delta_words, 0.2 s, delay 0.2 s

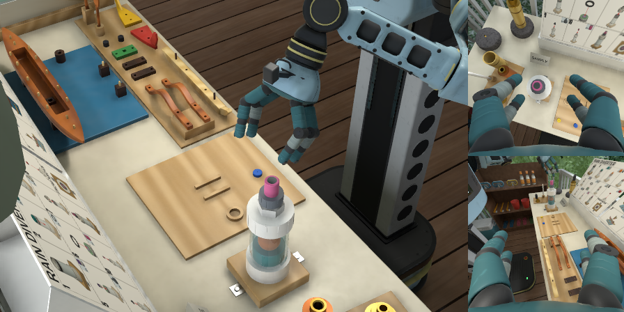R -129 747 1431, 32 41 -85, -94 2 -34, 112, tips 19 -66 131, 19 66 131, -19 66 131, -19 -66 131. L 51 767 813, -37 83 -42, -76 0 65, 70, tips 19 43 131, 19 -43 131, -19 -43 131, -19 43 131. Base. Camera 1080, 0 70 71, 100 0 0

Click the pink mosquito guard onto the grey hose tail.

R right 0 tipaway 0 L right 5 up 13 away 44 tipaway 0 open 1t500500500i500499500m500500500r500500500
